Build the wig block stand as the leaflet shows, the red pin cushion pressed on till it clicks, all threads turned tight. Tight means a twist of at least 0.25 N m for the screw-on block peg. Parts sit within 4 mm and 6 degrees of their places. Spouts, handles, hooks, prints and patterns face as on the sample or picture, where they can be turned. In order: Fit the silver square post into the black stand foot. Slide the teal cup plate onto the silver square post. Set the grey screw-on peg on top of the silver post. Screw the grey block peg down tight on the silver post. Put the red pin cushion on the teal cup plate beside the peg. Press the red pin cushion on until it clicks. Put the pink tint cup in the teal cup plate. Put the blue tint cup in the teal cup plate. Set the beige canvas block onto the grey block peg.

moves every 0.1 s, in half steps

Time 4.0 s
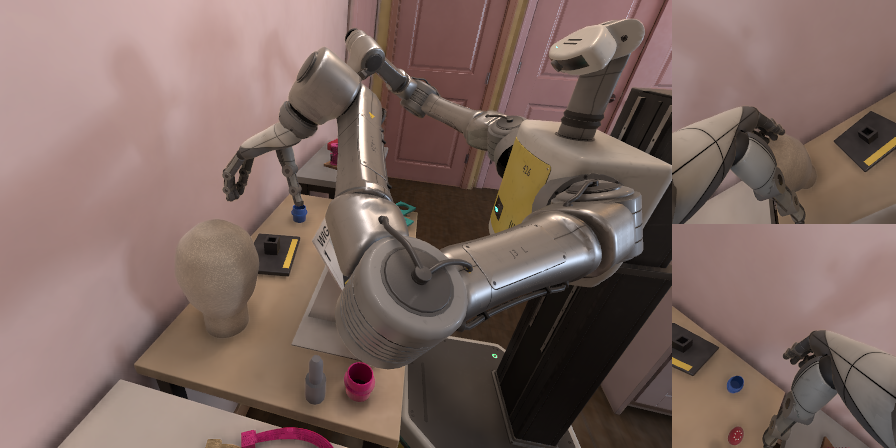C530 R500564503500600500401500517104t509490633i525612635m507613635r489613631e582547556 L476568391500600500598500483104t509510633i525388635m507387635r489387631e524555308

R502498499 L502498499
R502494499 L502494499
R502482499e496486499 L502482499e499486502
R502466499e498470499 L501466498e500470500
R503454497e495462497 L503454497e499462502
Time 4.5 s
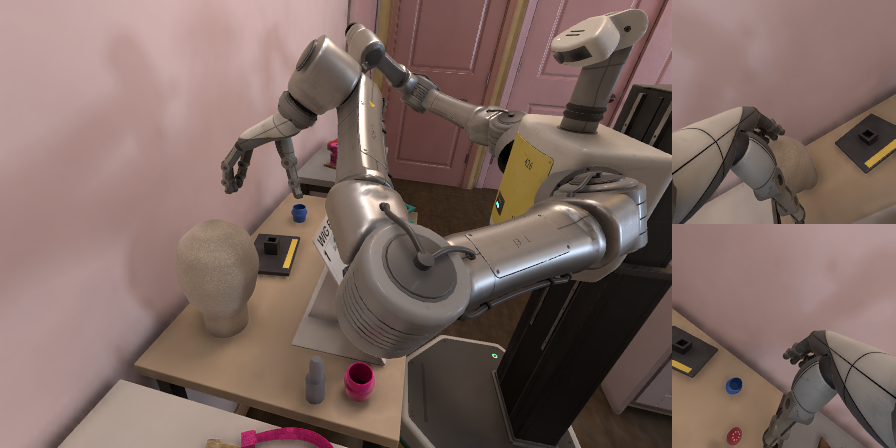C530 R500559503500600500401500517104t509490633i525612635m507613635r489613631e582543556 L476563391500600500598500483104t509510633i525388635m507387635r489387631e524552308

R503448497e493460496 L504448499e497458505
R502450499e495458497 L502450499e497458505
R502458499e498462499 L502460499e499462502
R502464499e498466499 L502466499e499468502
R502466499e496470499 L502466499e499468502
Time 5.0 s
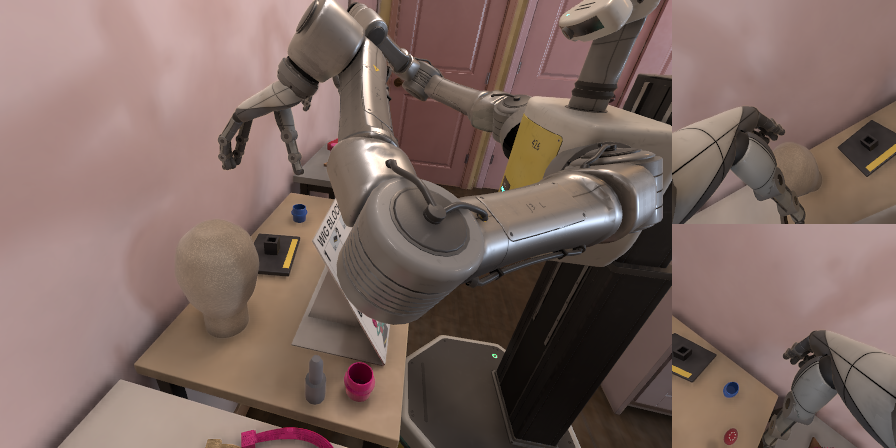C530 R500547503500600500401500517104t509490633i525612635m507613635r489613631e581532556 L476551391500600500598500483104t509510633i525388635m507387635r489387631e524541309

R502460499e496464499 L501460498e499464502
R503454497e498458499 L501454498e498458501
R503456497e498460499 L504456499e499460502
R504462499e496466499 L504464499e499466502
R502472499e498470501 L502472499e500470500
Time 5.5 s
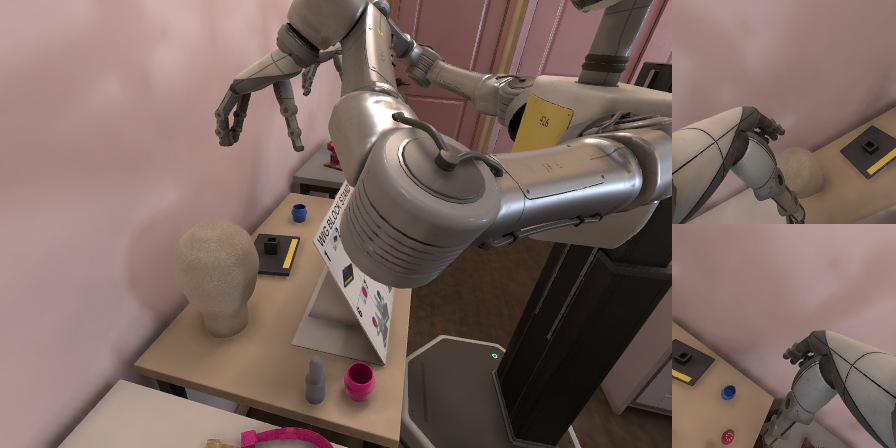C530 R500537503500600500401500517104t509490633i525612635m507613635r489613631e581522556 L476541391500600500598500483104t509510633i525388635m507387635r489387631e524530309

R502486499e498484501
R502496499e498494499
Re495502497
hold
hold
hold
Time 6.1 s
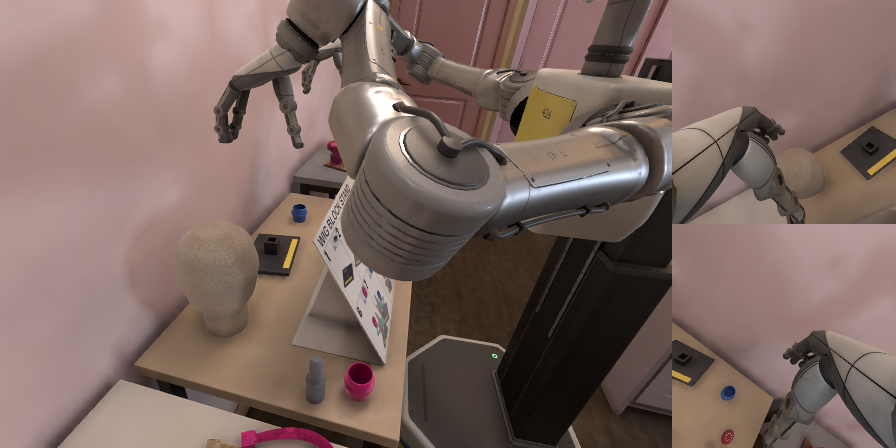C530 R500536503500600500401500517104t509490633i525612635m507613635r489613631e582519556 L476540391500600500598500483104t509510633i525388635m507387635r489387631e524528308

B494495502
B484484506
B474473511
B466466514
B462463515
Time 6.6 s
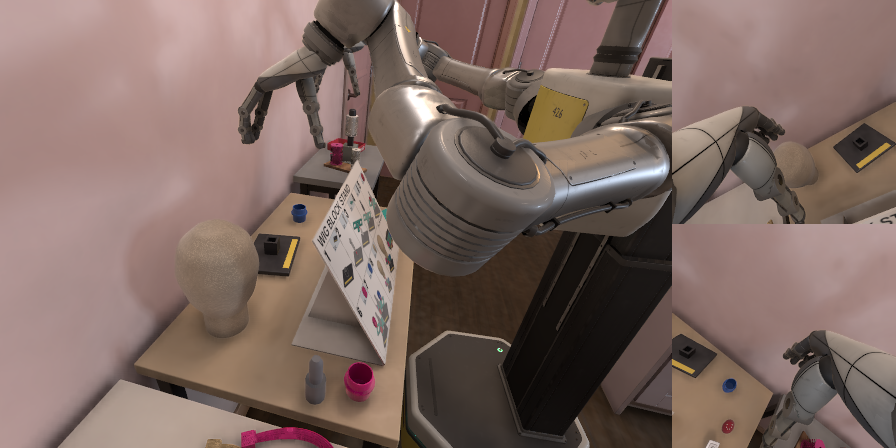C530 R509536507500600500401500514104t509490633i525612635m507613635r489613631e590519563 L488540394500600500599500485104t509510633i525388635m507387635r489387631e538528313

B465465514
B471471512
B481481508
B492492503
hold
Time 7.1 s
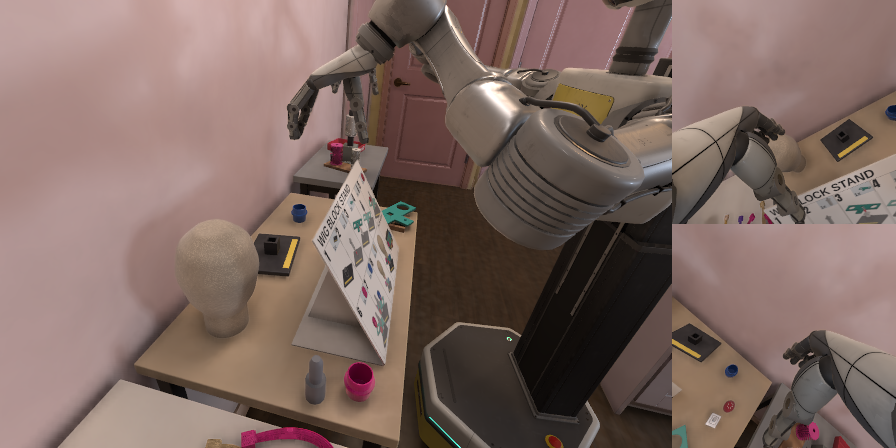C530 R521536514500600500401500511104t509490633i525612635m507613635r489613631e598519571 L505540400500600499599500489104t509510633i525388635m507387635r489387631e557528320

L498500492
hold
hold
hold
hold
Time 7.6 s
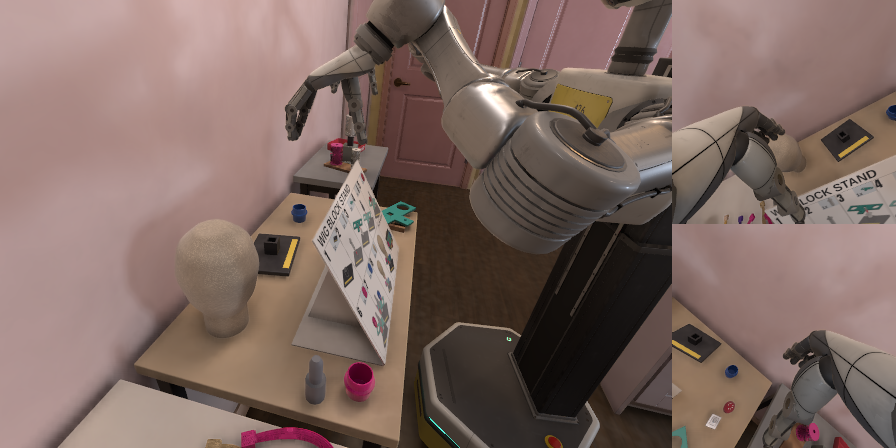C530 R521536513500600500401500511104t509490633i525612635m507613635r489613631e599519571 L504540399500600500599500489104t509510633i525388635m507387635r489387631e556528320

hold
hold
hold
E502497
E514484
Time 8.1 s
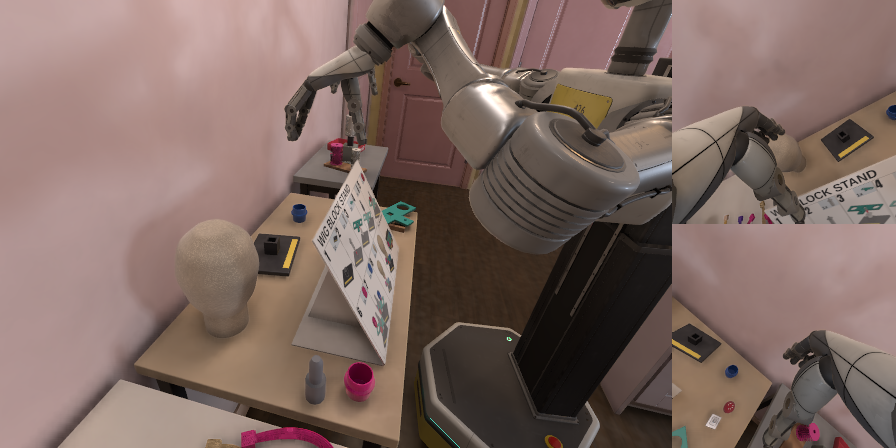C530 R521536513500600500401500511104t509490633i525612635m507613635r489613631e598519571 L504540399500600500599500489104t509510633i525388635m507387635r489387631e556528320

E529466
E536458
E528467
hold
hold
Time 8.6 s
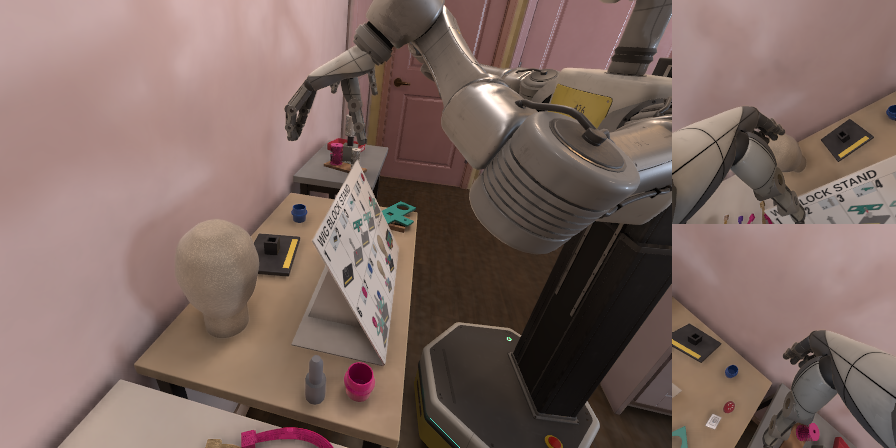C530 R521536513500600500401500511104t509490633i525612635m507613635r489613631e598519571 L504540399500600500599500489104t509510633i525388635m507387635r489387631e556528320

hold
hold
hold
hold
R504508496t500501500i500499500m500498500r500498500
R506522494500498500500t501505501i500495501m500495500r500495500
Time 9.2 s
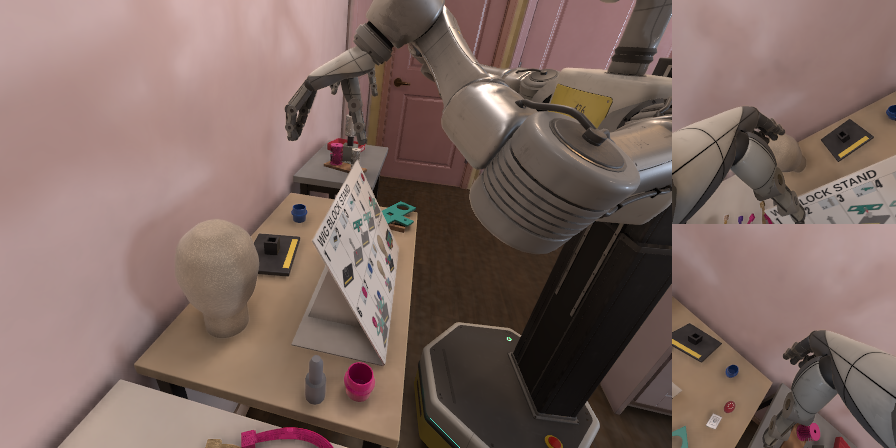C530 R521538513500600500401500511104t509491633i525611635m507611635r489612631e599519571 L504540399500600500599500489104t509510633i525388635m507387635r489387631e556528320

R507550489t501508500i500492500m500492500r500492500
R511574487500498502500t502510500i500490500m500490500r500490500
R511594485500496502500t502510500i500490500m500489500r500490500
R513602485500496502500t502510500i500491500m500489500r500490500
R513606483t502510500i500490500m500490500r500490500
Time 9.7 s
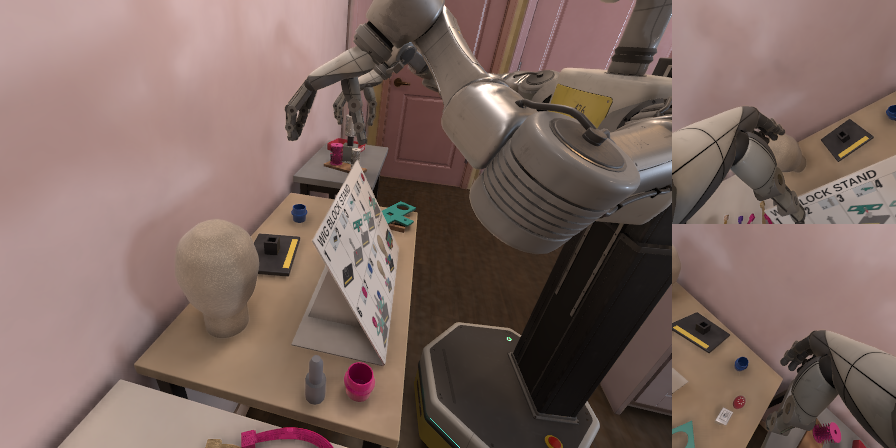C530 R523558510499600500400499508076t511505634i525597636m506597635r489598631e602529574 L504540399500600500599500489104t509510633i525388635m507387635r489387631e556528320

R511606483500498502500t502510500i500490500m500490500r500489500
R511606483500496502500t502510500i500489500m500489500r500489500
R511606485t500500501i500499500m500497500r500494500
R513606485500496500500t501511499i500494499m500497499r500495500
R511604485t500499500i500498500m500498500r500499500e506566494
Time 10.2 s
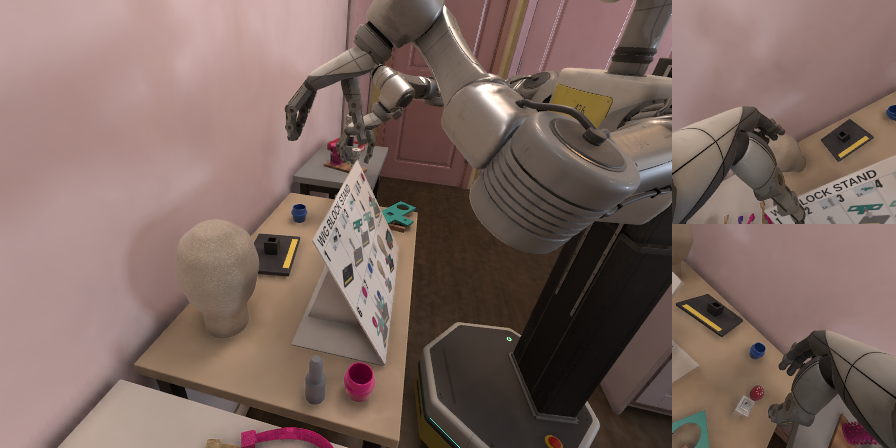C530 R525590505499600501400499505049t513519634i525584635m506585635r489583631e604542574 L504540399500600500599500489104t509510633i525388635m507387635r489387631e556528320

R511596485500498502500t500502500i500495500m500495500r500497500e505562492
R509586487500498502500t500502500i500499500m500500501
R507562491t502522496i499489498m500496499
R504536496500498502500t500501500i500499500m500499500
R504516498t500501500i500499500m500498500
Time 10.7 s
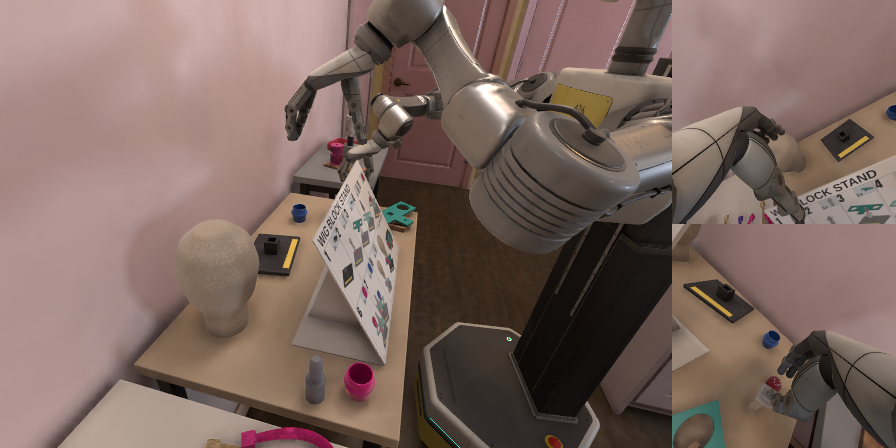C530 R527608503497600500400497503036t515527633i524577635m506581635r489581631e606554573 L504540399500600500599500489104t509510633i525388635m507387635r489387631e556528320

Rt498491502i501505501
hold
hold
Rt500499500
hold
hold
R502496498
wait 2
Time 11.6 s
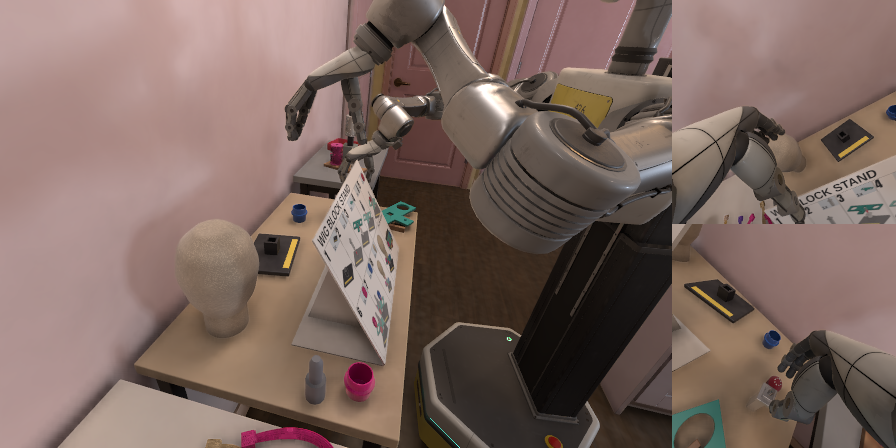C530 R527607503497600500400497503043t514521634i525581635m506580635r489581631e606554573 L504540399500600500599500489104t509510633i525388635m507387635r489387631e556528320

R502498500
hold
R502502500
R502508500
R502518500
R502530500
R502536498
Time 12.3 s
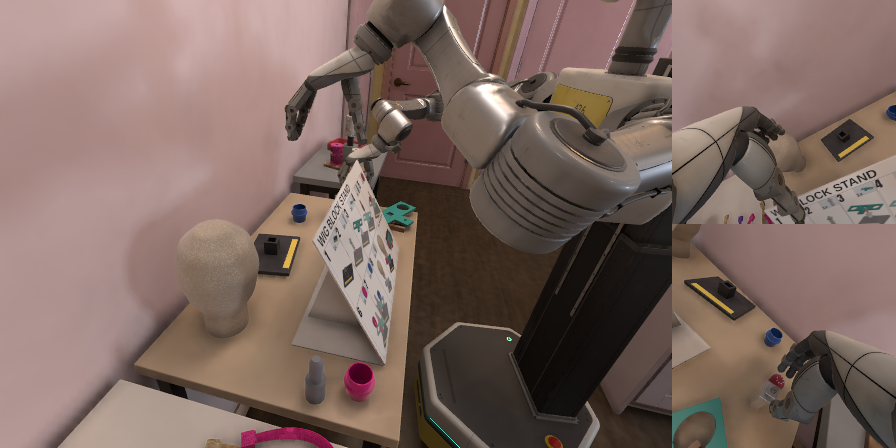C530 R527612503497600500400497503043t514521634i525581635m506580635r489581631e606556572 L504540399500600500599500489104t509510633i525388635m507387635r489387631e556528320

R502538498500502500500
R502532500t501504500i500496500m500497500r500496500
R502522500t501506500i500493500m500493500r500493500
R502510500m500495500r500495500
Rt501505500i500495500m500495500r500495500
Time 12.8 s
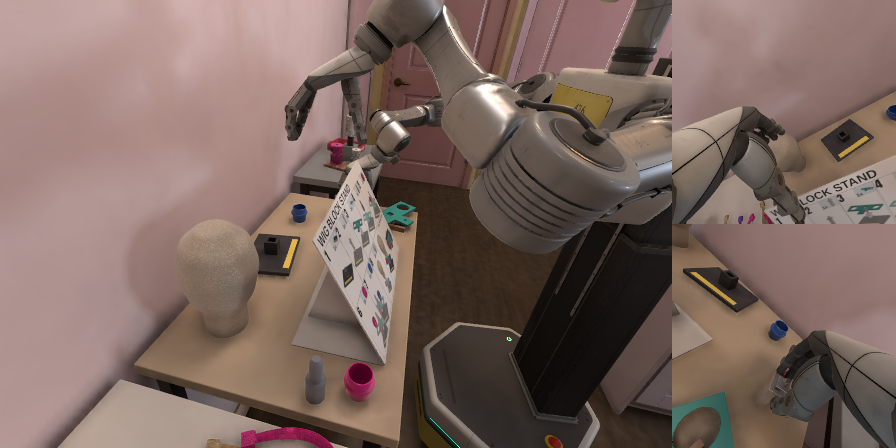C530 R527619503498600500400498504032t515526634i525575635m506575635r489576631e607560571 L504540399500600500599500489104t509510633i525388635m507387635r489387631e556528320

R502500498t501504500i500495500m500495500r500495500
Rt500500499i500499500m500499500r500495500
R502500500t500506498i499497499r500496500
Rt501513497i499495498m500499499
R502492500t501516496i499492498m500496498
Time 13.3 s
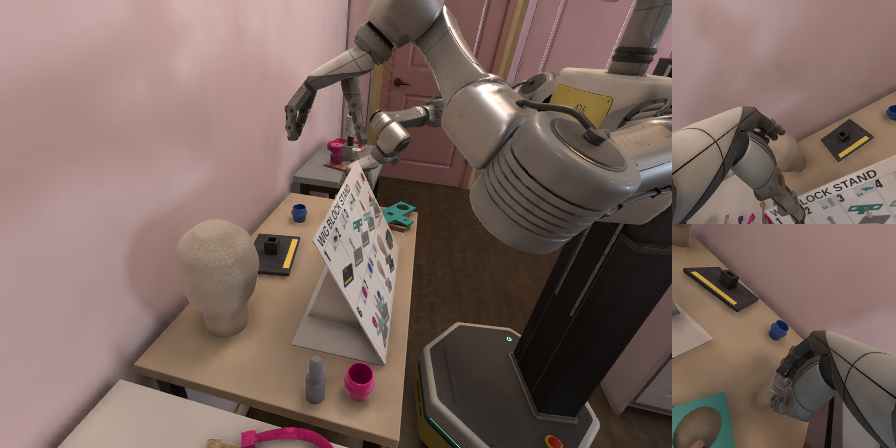C530 R527619503497600500400497504028t515528634i525573635m506574635r489569631e607560571 L504540399500600500599500489104t509510633i525388635m507387635r489387631e556528320

R502478498t501514497
R491460489t501514497i499491498m500495498r500499500
R474444472t501514497
R457440453t501514497
R441444436t501514497
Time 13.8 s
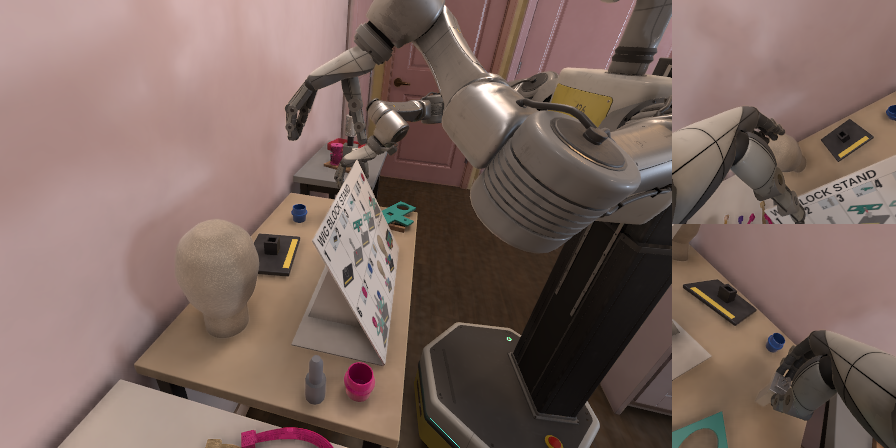C530 R521609498497600500400497504027t515529634i525573635m507573635r489568631e599557568 L504540399500600500599500489104t509510633i525388635m507387635r489387631e556528320

R433456427500502500500t501514497e415506434
R430464423t500514496e417508426
R428468421t500514496e420504421
R428472419t500514496
R428476421500502502500t500514497
